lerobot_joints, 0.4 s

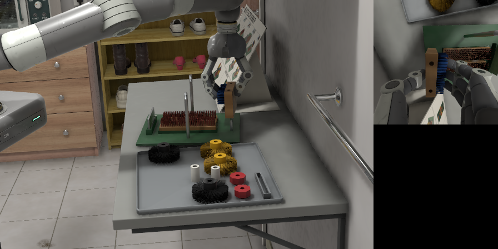R joints -22 70 67 54 -91 104 -155, 543 526 132, -4 -1 -100, -98 -22 4, 40, tips 0 -32 175, 30 31 178, 0 31 178, -30 31 178. Torso joints 720. Camera 1124 -1166 690, -37 86 -35, 93 37 -5
{"j1.pos": -21.7, "j2.pos": 69.8, "j3.pos": 67.0, "j4.pos": 54.1, "j5.pos": -90.9, "j6.pos": 103.9, "j7.pos": -155.1, "grip.pos": 26, "thumb_x.pos": 0.0, "thumb_y.pos": -32.5, "thumb_z.pos": 175.0, "index_x.pos": 30.3, "index_y.pos": 31.1, "index_z.pos": 177.7, "middle_x.pos": 0.0, "middle_y.pos": 31.0, "middle_z.pos": 177.8, "ring_x.pos": -30.3, "ring_y.pos": 31.0, "ring_z.pos": 177.6, "t1.pos": 720.3}

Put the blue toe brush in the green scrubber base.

{"j1.pos": -21.9, "j2.pos": 70.1, "j3.pos": 66.7, "j4.pos": 54.1, "j5.pos": -90.8, "j6.pos": 103.5, "j7.pos": -158.8, "grip.pos": 17, "thumb_x.pos": 0.0, "thumb_y.pos": -5.6, "thumb_z.pos": 165.1, "index_x.pos": 30.3, "index_y.pos": 15.5, "index_z.pos": 173.7, "middle_x.pos": 0.0, "middle_y.pos": 15.3, "middle_z.pos": 173.9, "ring_x.pos": -30.3, "ring_y.pos": 15.4, "ring_z.pos": 173.6, "t1.pos": 720.4}
